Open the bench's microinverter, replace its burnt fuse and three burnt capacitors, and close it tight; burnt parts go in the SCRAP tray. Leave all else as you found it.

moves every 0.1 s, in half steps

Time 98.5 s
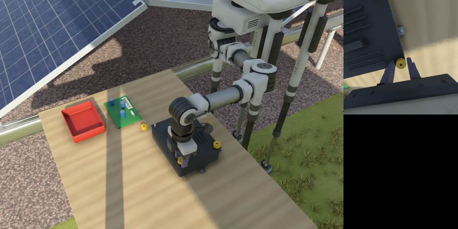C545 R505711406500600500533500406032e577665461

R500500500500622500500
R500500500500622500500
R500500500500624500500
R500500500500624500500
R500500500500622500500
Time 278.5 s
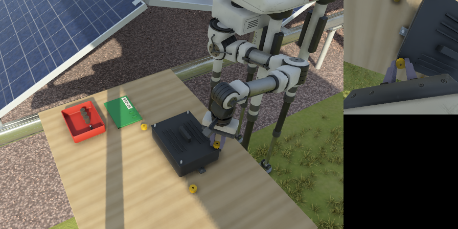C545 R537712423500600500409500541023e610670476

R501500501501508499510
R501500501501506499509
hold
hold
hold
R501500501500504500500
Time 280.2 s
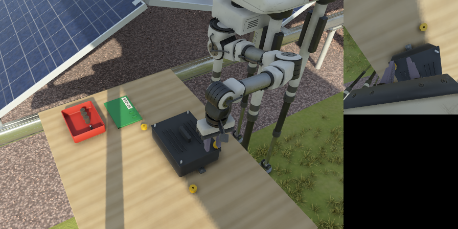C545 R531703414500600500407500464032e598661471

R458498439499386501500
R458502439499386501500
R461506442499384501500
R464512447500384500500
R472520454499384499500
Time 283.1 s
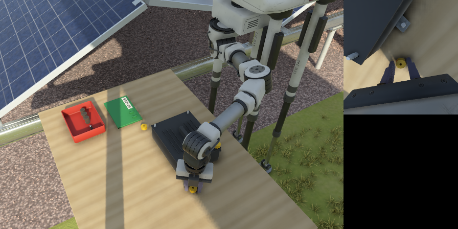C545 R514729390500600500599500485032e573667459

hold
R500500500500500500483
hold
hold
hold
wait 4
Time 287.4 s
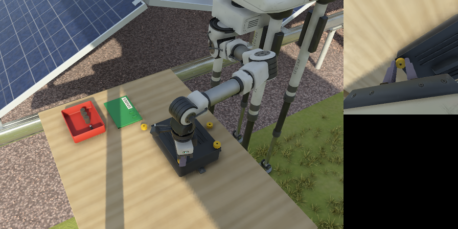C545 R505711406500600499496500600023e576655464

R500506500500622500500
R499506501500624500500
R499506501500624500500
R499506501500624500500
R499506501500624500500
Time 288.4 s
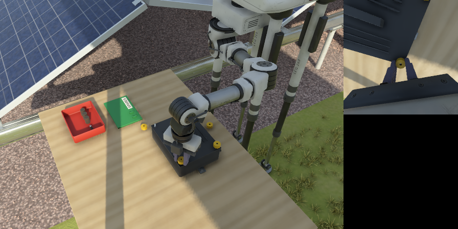C545 R505711406500600500581500441023e577663461

R501504501500624500500
R500504500500624500500
R500504500500624500500
R500504500499624499500
R500504500499624499500
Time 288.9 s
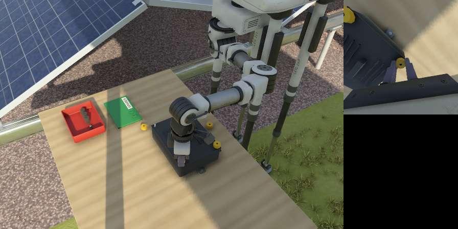C545 R504711406499600500483500401023e577667460

R500504500499624499500
R500504500499624499500
R500504500499624499500
R500504500497624500500
R500504500497624500500
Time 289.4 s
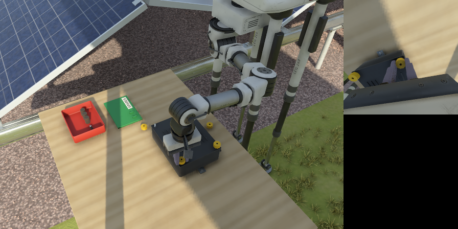C545 R505711406500600500404500472023e576669460

R500504500497626500500
R500504500499618501510
R500504500500574500509
R500504500500528500500
hold
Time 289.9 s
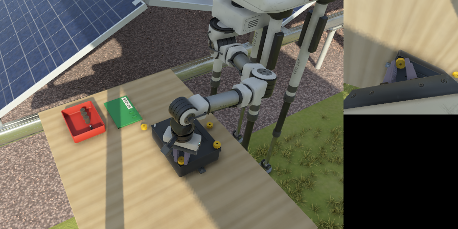C545 R505711406500600500407500538029e576670459

hold
hold
hold
hold
R500500500500452500500
R500500500499402501500
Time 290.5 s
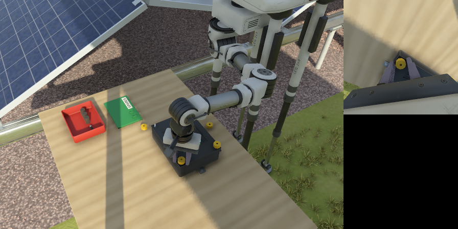C545 R505712406500600500403500526032e576670460

R500500500499380501500
R500500500500380500500
R499500499501380501500e496496499
R499500499501378501500
R500500500500378500500
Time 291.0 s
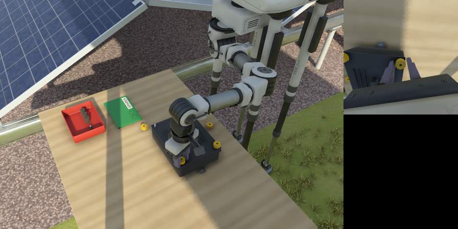C545 R505712406500600500433500426032e577669460

R500500500500378500500
R500500500500378500500
R501500501500378500500
R500500500500378500500
R500500500499378501500
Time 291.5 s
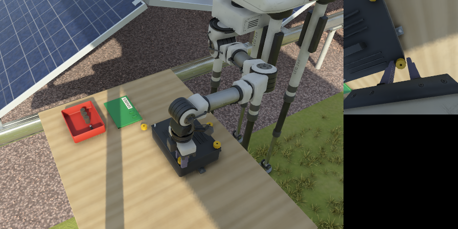C545 R505711406500600500547500412032e577665461

R500500500499380501500e500494500
R500500500501380501500
R500500500501378501500
R500500500500378500500
R500500500500378500500
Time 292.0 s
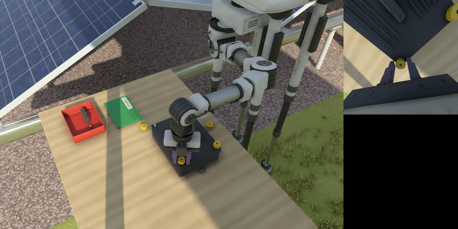C545 R505711406500600500600500491032e577663461

R500500500500378500500
R500500500500378500500
R500500500500380500500
R500502500500380500500
R500500500500378500500
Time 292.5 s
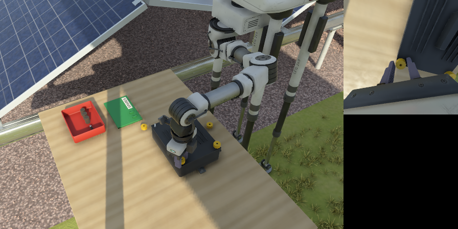C545 R504712406500600500543500590032e576658462

R500500500500378500500
R500500500500386500483e499488504
R500500500500428500500
hold
R500500500500496500500
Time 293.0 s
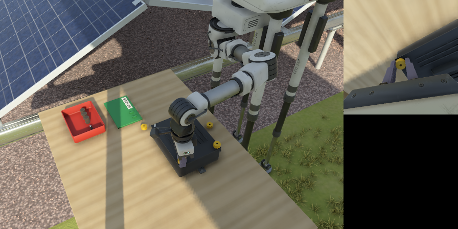C545 R505712406500600500479500598024e576655463

hold
hold
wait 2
R500500500500550500500
R500498500500600500500
R500498500500622500500
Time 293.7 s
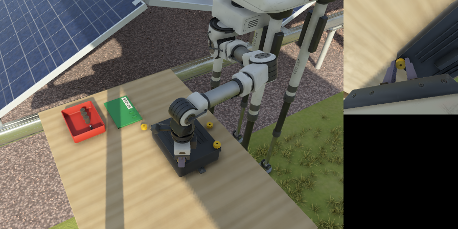C545 R505712406500600500502500600024e576657463

R500498500500622500500
R500498500500622500500
R500498500500622500500
R500498500500622500500
R500498500500624500500
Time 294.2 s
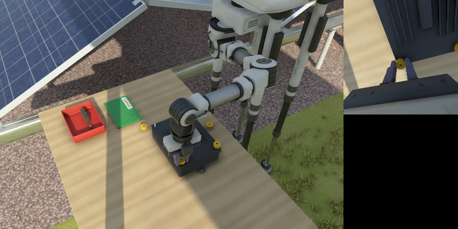C545 R505712406500600500595500532024e577661462

R500498500500624500500
R500498500500622500500
R500498500500622500500
R500498500499624499500
R500498500499624499500
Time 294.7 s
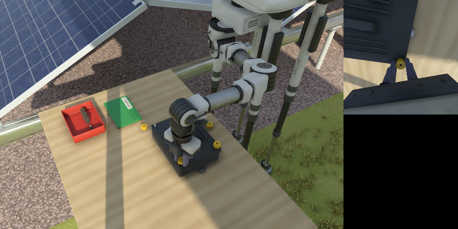C545 R505712406500600500570500428024e577665461

R500498500500622500500
R500498500500622500500
R500498500497622500500
R500498500499624501500
R500498500499624501500
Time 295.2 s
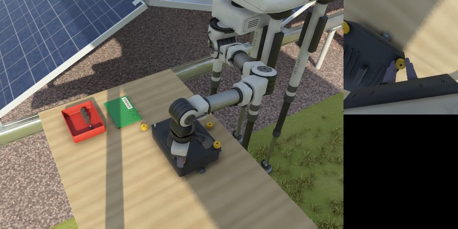C545 R505712406500600500466500406024e577668460

R500498500497622500500
R500498500499622501500
R500498500499624501500
R500498500499624501500
R500498500500622500500
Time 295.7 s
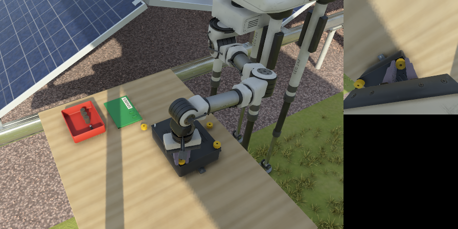C545 R505712406500600500400500490024e576670460

R500498500500614500510
R500498500500574500508
hold
hold
hold
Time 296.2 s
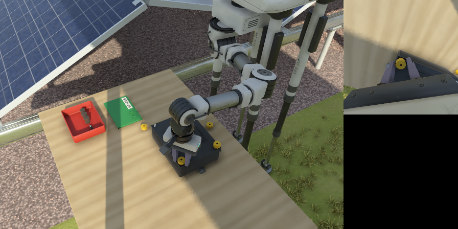C545 R505712406500600500410500543032e576671459

R500500500500500500500
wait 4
R500500500500450500500
R500500500500400500500
R500500500500380500500
R500502500500378503500
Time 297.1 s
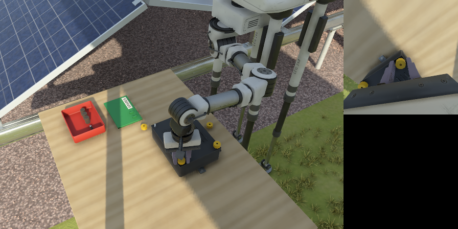C545 R505712406500600500403500477032e576669460

R500502500499376501500e504502501
R500500500500376500500
R499500501501378501500
R500500500501378501500
R500498500500378500500
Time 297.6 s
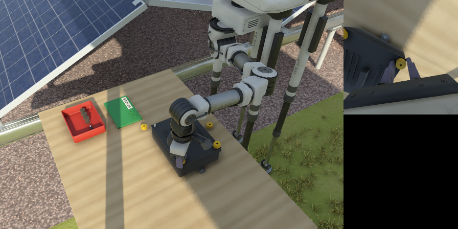C545 R505712406500600500478500402032e577669460

R500498500500378500500
R500500500500378500500
R500502500500376500500
R500500500500376500500
R500500500500378500500
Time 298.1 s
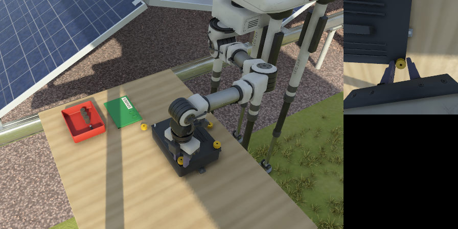C545 R505712406500600500579500438032e577665461

R500500500501378501500
R500500500499378501500
R500500500500376500500
R500500500500376500500
R500500500500378500500
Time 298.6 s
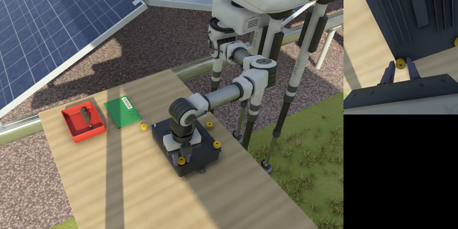C545 R505712406500600500594500534032e576661462

R500500500500378500500
R500500500500378500500e502492504
R500500500500378500500
R500500500501378501500
R500498500500384500483
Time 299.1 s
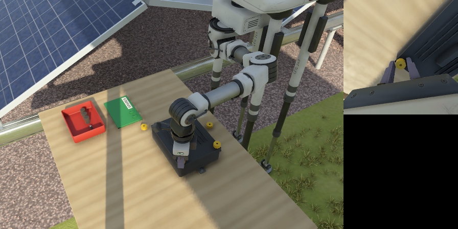C545 R505712406500600500501500600032e576657463

R500500500500426500500
R500500500500472500500
hold
hold
hold
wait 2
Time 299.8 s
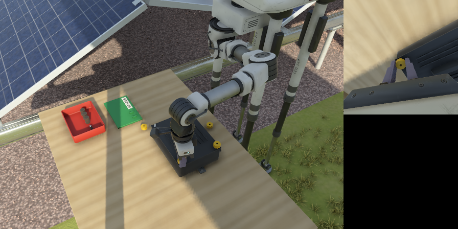C545 R504712406500600500478500598024e576656463

R500500500500550500500
R500500500500600500500
R500500500500622500500
R500500500500622500500
R500500500500622500500
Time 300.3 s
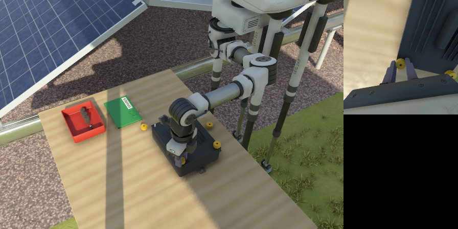C545 R504712406500600500564500577024e576659462

R500500500500622500500
R500500500500622500500
R500500500500624500500
R500500500499624499500
R500500500497622500500
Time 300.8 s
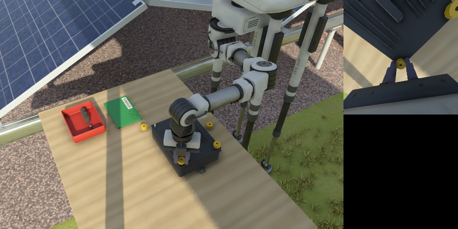C545 R505712406500600500597500476024e577663461

R500500500499622501500
R500500500497624500500
R500500500497624500500
R500500500499622501500
R500500500499622501500
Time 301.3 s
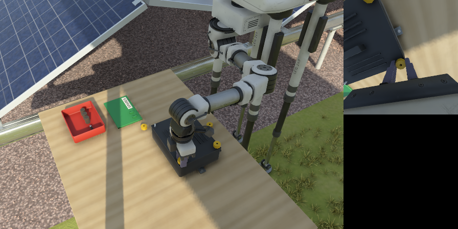C545 R505712406500600500521500402024e577666460

R500500500499624501500
R500500500499624501500
R500500500499622501500
R499500501499622501500
R499500501499624501500
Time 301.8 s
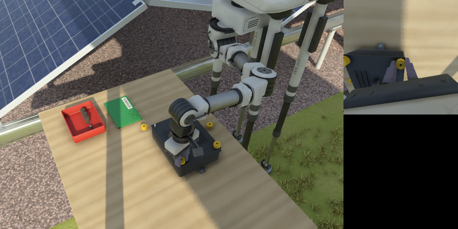C545 R505712406500600500421500438024e576669460

R499500501499624501500
R500500500499622501500
R500500500499622501500
R500500500499614501510
R499500501499574501508
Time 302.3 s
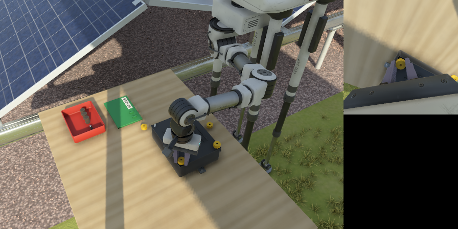C545 R505712406500600500408500538026e576671459

hold
R500500500500504500500
R501500499500500500500
hold
hold
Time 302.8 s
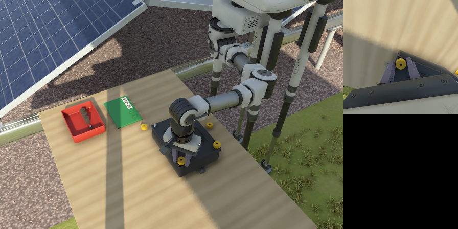C545 R505712406500600500410500543032e577671459

hold
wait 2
R500500500500450500500
R499500501500400500500
R500500500501380501500
R500500500501378501500
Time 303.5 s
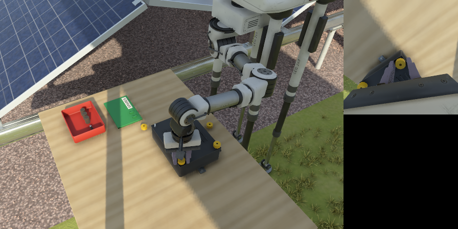C545 R505712406500600500403500477032e577670460

R500500500500376500500e500500500
R500500500500378500500
R500500500500378500500
R500500500500376500500
R500500500500376500500
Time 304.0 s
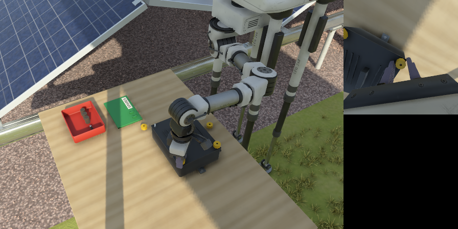C545 R504712406500600500479500402032e576669460

R500500500501378501500
R500500500500378500500
R500500500500378500500
R500500500499378501500
R500500500499376501500
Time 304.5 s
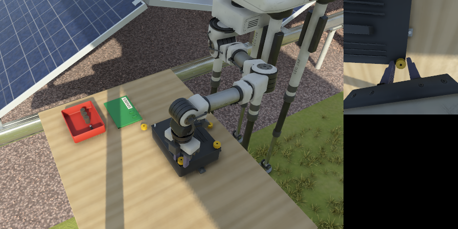C545 R504712406500600500571500430032e577666461

R500500500500376500500
R500500500501378501500
R500500500500378500500
R500500500500378500500
R499500501500378500500
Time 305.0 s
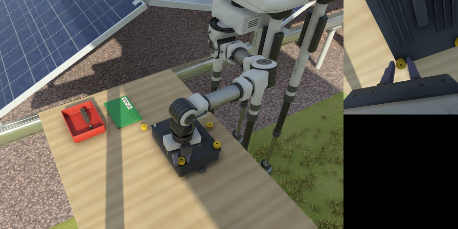C545 R504712406500600500594500533032e577662461

R500500500500378500500
R500500500501376501500
R500500500501376501500e499488504
R500500500500378500500
R500500500500386500483
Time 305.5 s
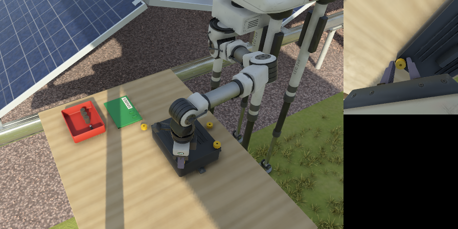C545 R504712406500600500500500600032e576657463

R500500500500426500500
hold
R500500500
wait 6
R499498501
hold
hold
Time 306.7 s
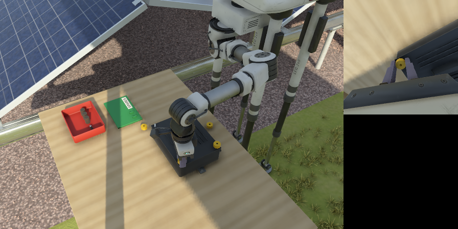C545 R505712406500600500479500598024e576656463

R499498501500550500500
R499498501500600500500
R499498501500620500500
R499498501500622500500
R499498501500624500500
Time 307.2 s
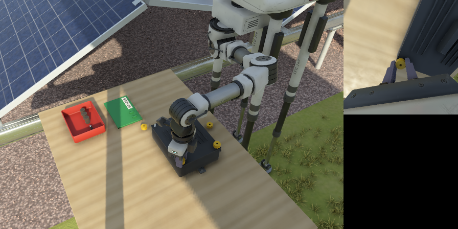C545 R505712406500600500554500584024e576659462

R499498501500626500500
R499498501500624500500
R499498501500624500500
R499498501499624499500
R499498501499624499500
